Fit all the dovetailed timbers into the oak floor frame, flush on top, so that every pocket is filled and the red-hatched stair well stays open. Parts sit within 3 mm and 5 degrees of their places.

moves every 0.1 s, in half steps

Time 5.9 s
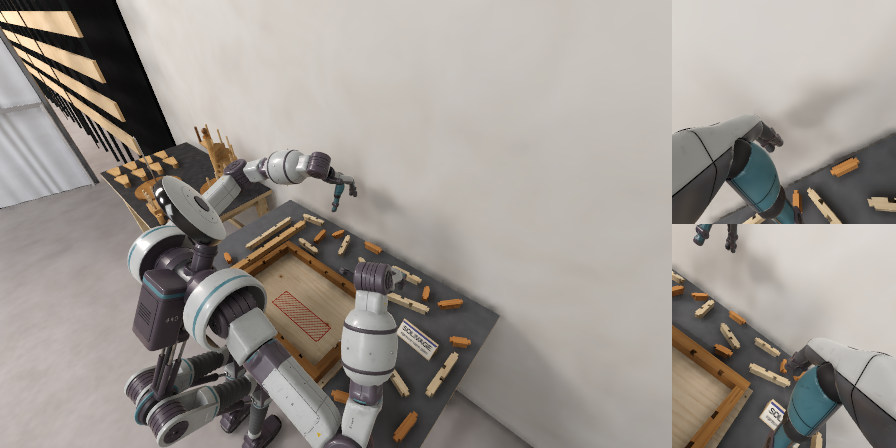C539 R530706406500600501562500578119t521486652i530630654m506630655e495732307 L498691528500600499437500422119t522514652i530370654m506370654e380667555

hold
R500496500 L500496500e502506500
R500488500e502492502 L500486500e510518499
R500476500e500482502 L500474500e514518495
R500466500e500470502 L500464498e512508493
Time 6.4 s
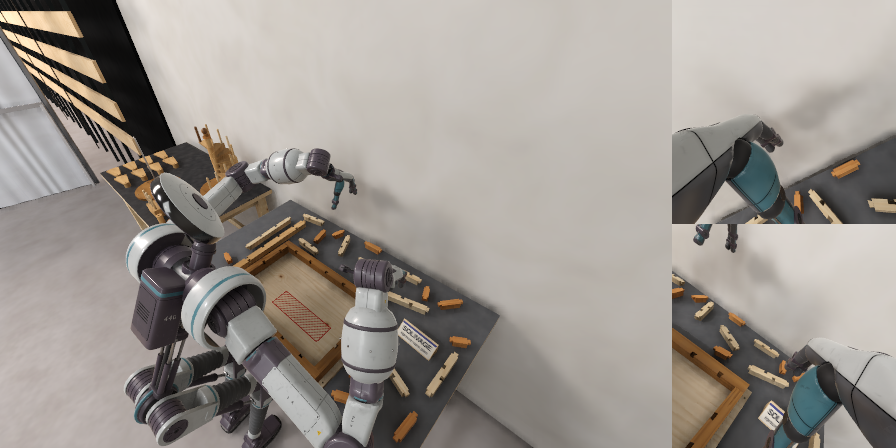C539 R531703406500600501562500578119t521486652i530630654m506630655e495730307 L499688528500600499437500422119t522514652i530370654m506370654e382669555

R498456500e502460502 L498456498e513496491
R498448498e504454502 L498448498502500500500e515492489
R500442500e506448500 L500444498e515484487
R500446500e504452500 L502448498e511480489
R500452500e502456500 L500452500e509476488
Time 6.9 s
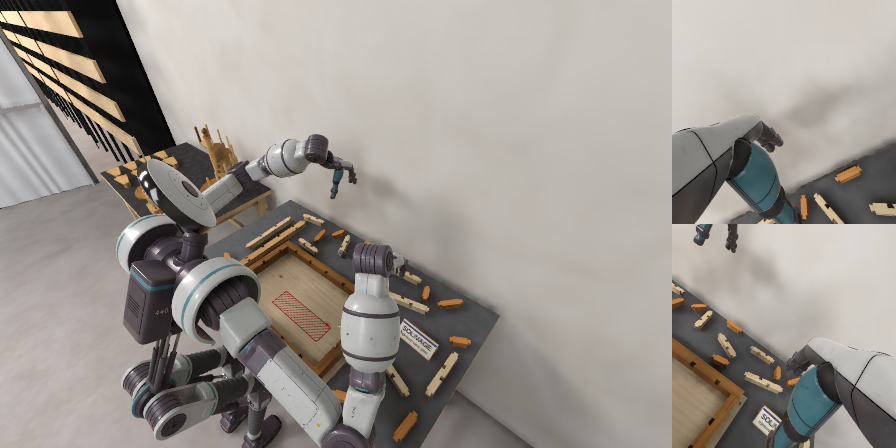C539 R530688405500600501562500578119t521486652i530630654m506630655e497717308 L498672528501600500437500422119t522514652i530370654m506370654e385666551

R500456500502500500500e500458500 L500454500e507476490
R500458500e500462500 L500458500e505476490
R500458500500500498500e502462500 L500460500e505476490
R500460500e502462500 L500460500e504476492
R500464500e500464500 L500462500e505478490
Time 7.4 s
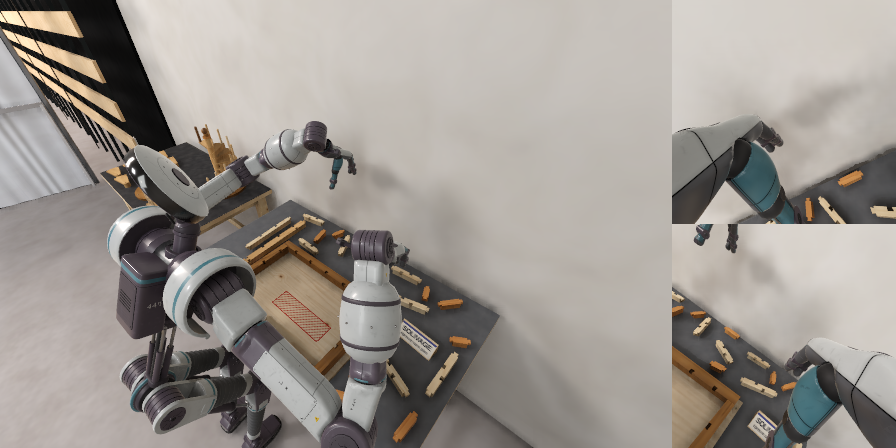C539 R530676406500600501562499578119t521486652i530630654m506630655e497706308 L498661528500600500437500422119t522514652i530370654m506370654e387659549

R500462500e500462502 L500462500e505476490
R500458500e500460502 L500460498e503472490
R500456500e500458500 L500458500e503472488
R500458500e498458500 L500456500e503474488
R500456500e498458500 L500456500e505474486
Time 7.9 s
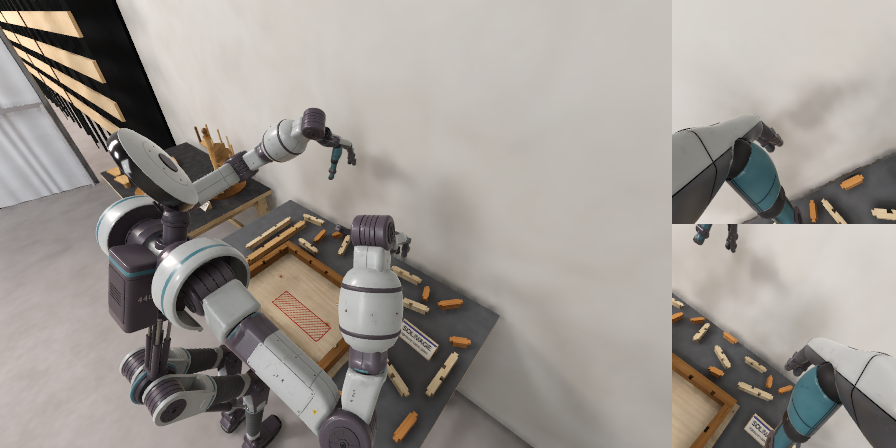C539 R530666406500600501562499578119t521486652i530630654m506630655e497695308 L498650528500600500437500422119t522514652i530370654m506370654e388652546

R500458500e498458500 L500460500e505476484
R500464500e496462500 L502468500e505482482
R500474500e492470500 L502478500e501488482
R502486502500500502500e492480500 Le503502482
R502498502 L502502502e507516486
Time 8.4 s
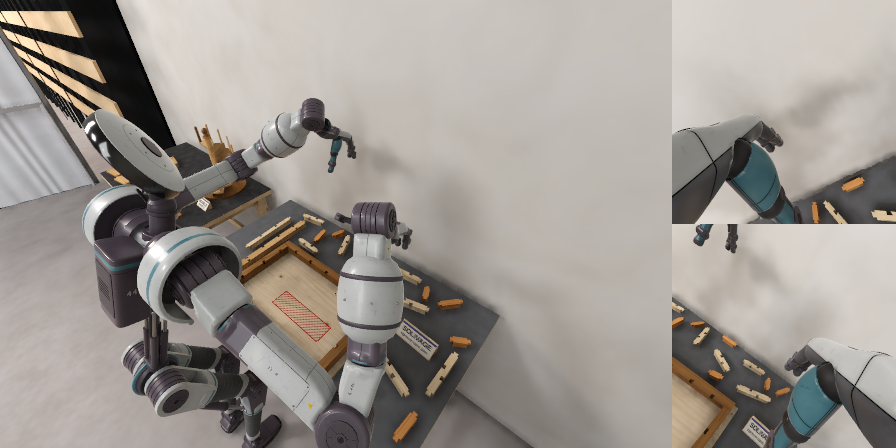C539 R530658406499600501562500578119t521486652i530630654m506630655e496685308 L498643528500600500437500422119t522514652i530370654m506370654e389648541

Le506516494
L502500500500500500500
L500494498500500500500
hold
hold
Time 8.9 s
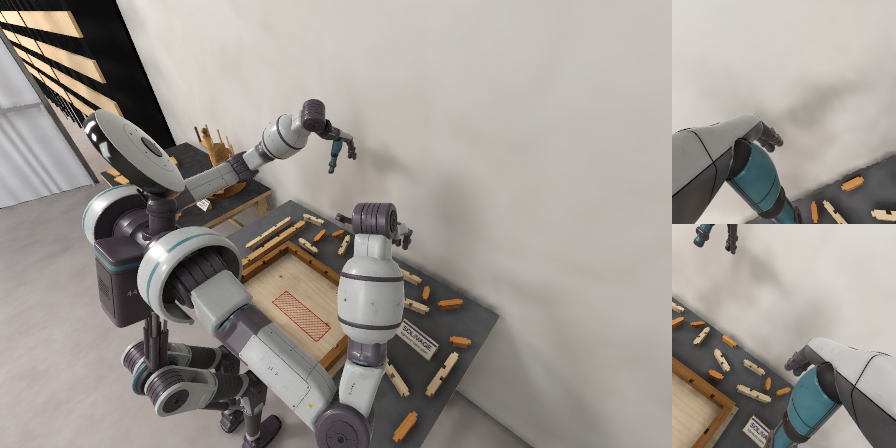C539 R531658406499600501562500578119t521486652i530630654m506630655e496686308 L499644528500600499437500422119t522514652i530370654m506370654e390650540

hold
R500500500 Li502500500m501500500
Li503500500m502500500
Li503500500m503500500
hold
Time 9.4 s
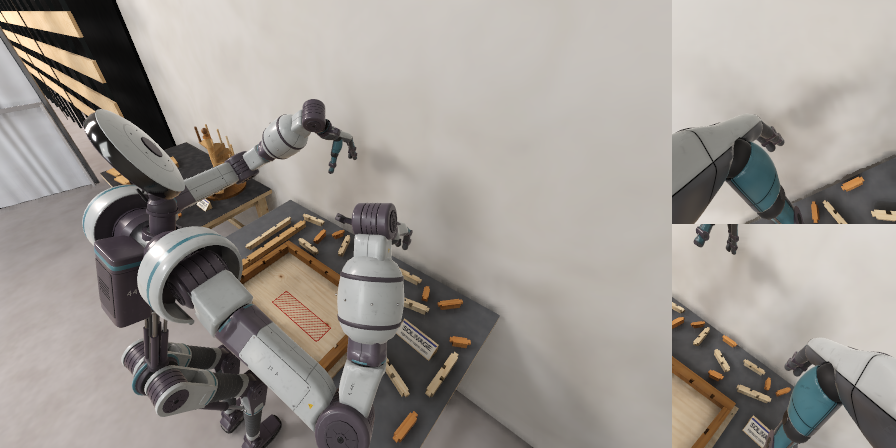C539 R531658406499600501562499578119t521486652i530630654m506630655e496686308 L499644528500600499437500422119t522514652i533371654m508370654e390650540

hold
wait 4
Ri502500500m501500500
Ri503500500m502500500
Ri503500500m503500500
hold
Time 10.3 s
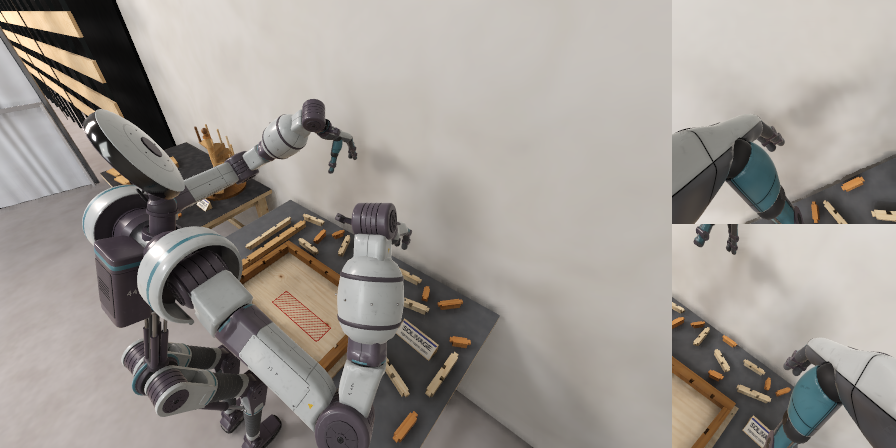C539 R531658406499600501562499578119t521486652i533629654m508630655e496686308 L499643528500600500437500422119t522514652i533371654m509370654e390650540

hold
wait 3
Le485474511
Le473448521
L498496502e467434522
Le467434520
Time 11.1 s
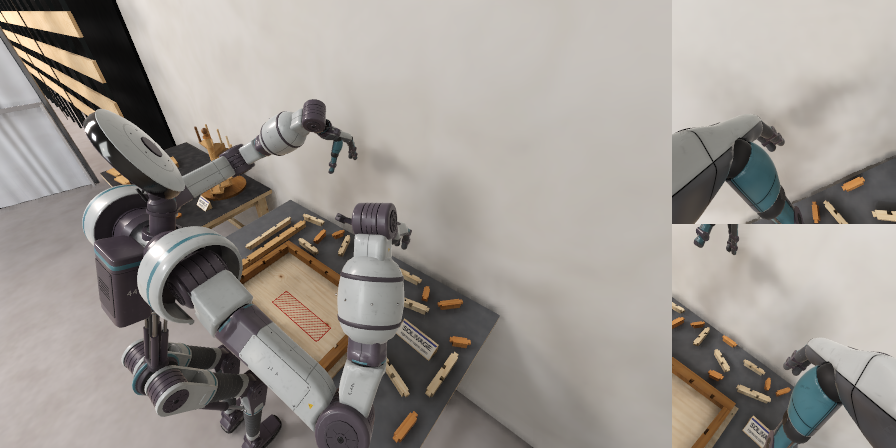C539 R531658406499600501562499578119t521486652i533629654m509630655e496686308 L499644528500600500437500422119t522514652i533371654m509370654e386641544

Le469432516
Le471432513
Le472430509
Le470432506
Le474428501
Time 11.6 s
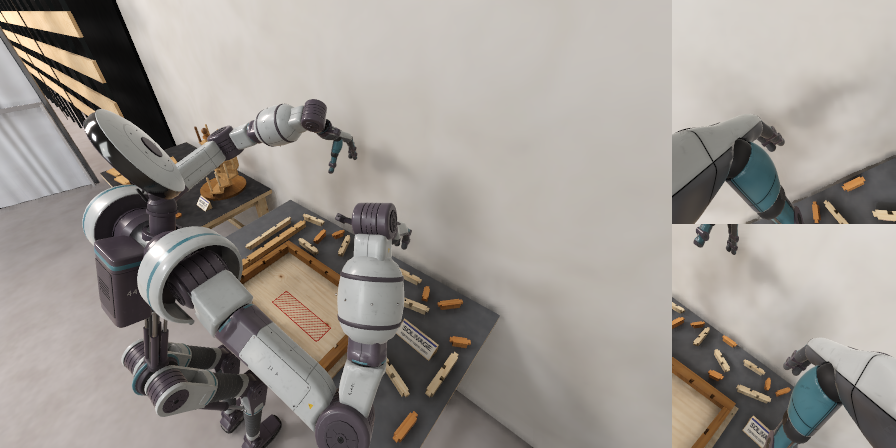C539 R531658406499600501562499578119t521486652i533629654m509630655e496686308 L499644528500600500437500422119t522514652i533371654m509370654e378622546

L498498502e472428499
Le474428495
Le478432491
L500498502e483438489
Le488468495
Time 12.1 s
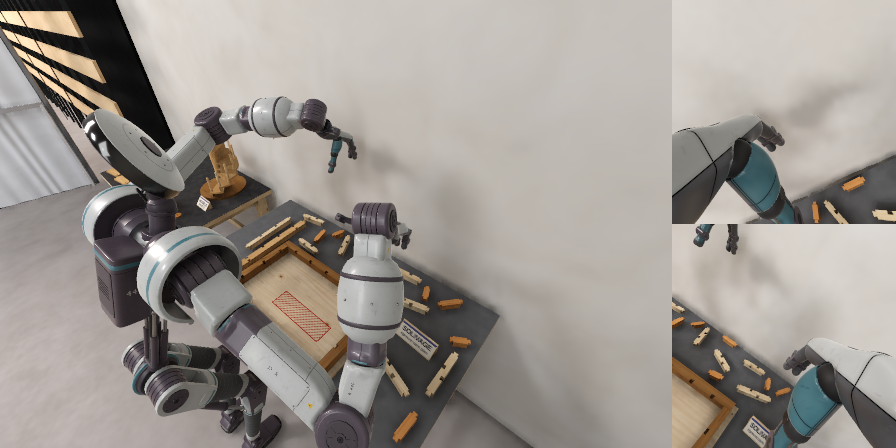C539 R531658406500600501562499578119t521486652i533629654m509630655e496686308 L499643528500600500437500422119t522514652i533371654m509370654e372603544

hold
hold
hold
hold
hold
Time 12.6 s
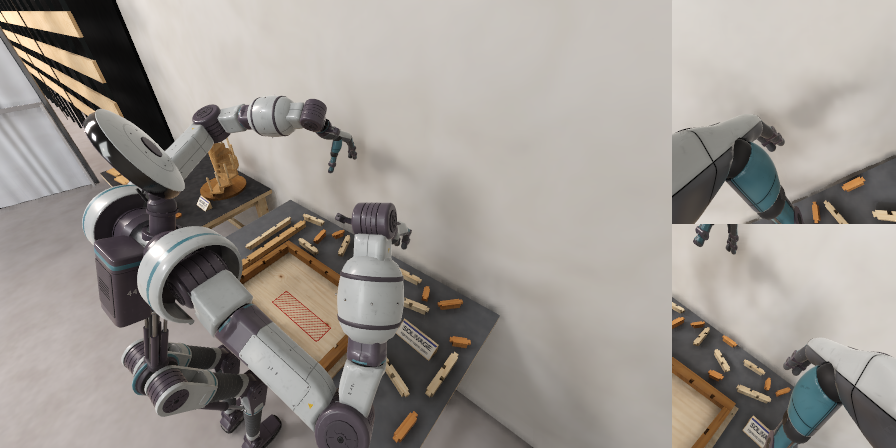C539 R531658406500600501562499578119t521486652i533629654m509630655e496686308 L498644528500600499437500422119t522514652i533371654m509370654e372603544

R500500502
R500500504
R500502508500498500500
R499502514e506500508
R499502518500498500500e509500513
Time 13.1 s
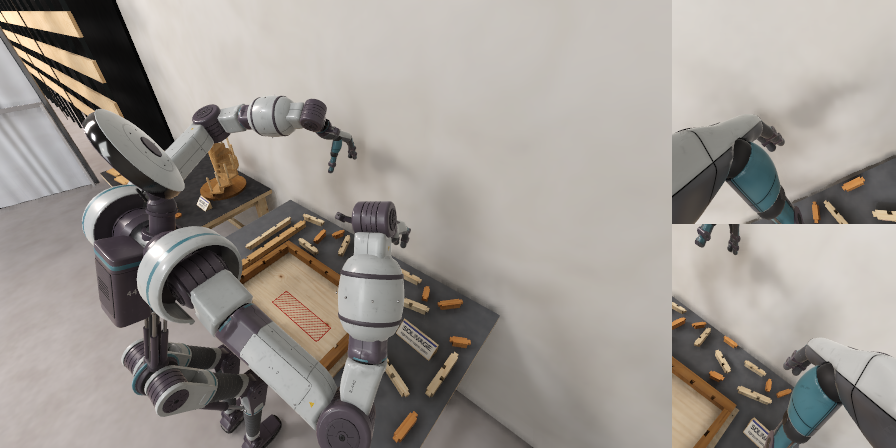C539 R530658408500600501562499579119t521486652i533629654m509630655e496685309 L498643528500600500437500422119t522514652i533371654m509370654e372603544

R499504522502496500500e507500510
R499506526502496500500e507500510
R498504530502494500500e511500517
R496504534502494500500e513500519
R496506538504494500500e511498517
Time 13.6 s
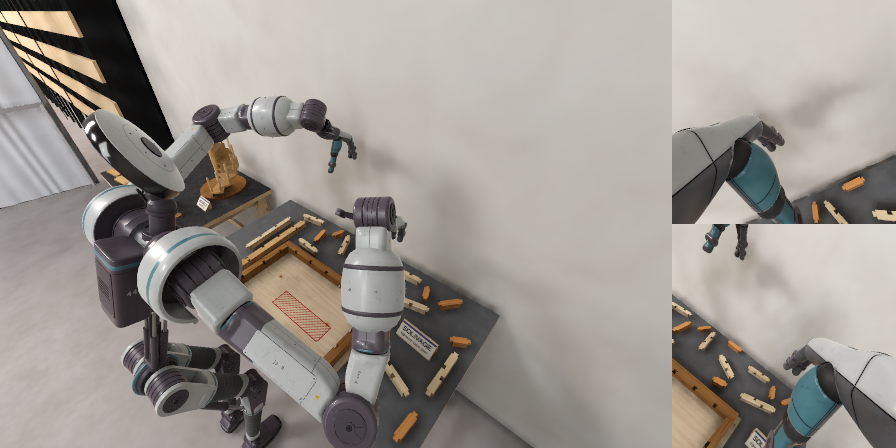C539 R530660416499600502558499582119t521486652i533629654m509630655e499685313 L499644528500600500437500422119t522514652i533371654m509370654e372603544

R496506540504494500500e511498517
R494506542504494502500e513498519
R494506546504492500500e515498521
R491508550504492500500e515496523
R491508552504492500500e517496525
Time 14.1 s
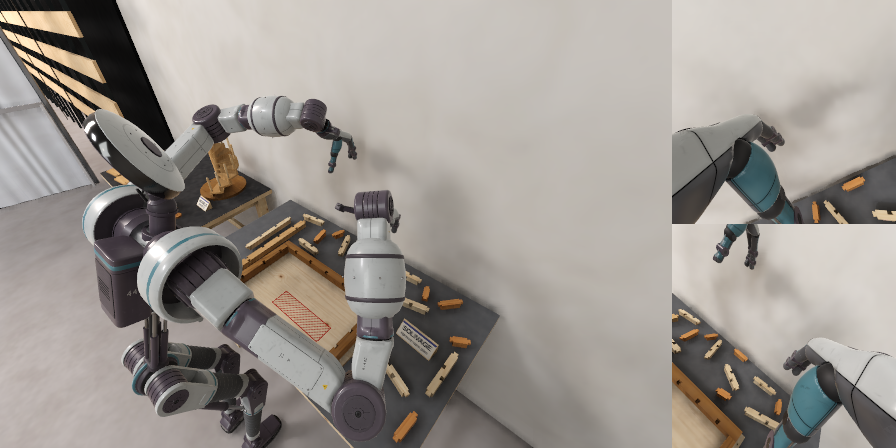C539 R528661429498600505552497585119t521486652i533629654m509630655e503683318 L499643528500600500437500422119t522514652i533371654m509370654e372603544

R489508552504492500500e517496525
R487510553504490500500e515496523
R487508555504490500500e517492527
R487510555504490500500
R485512555504492500500
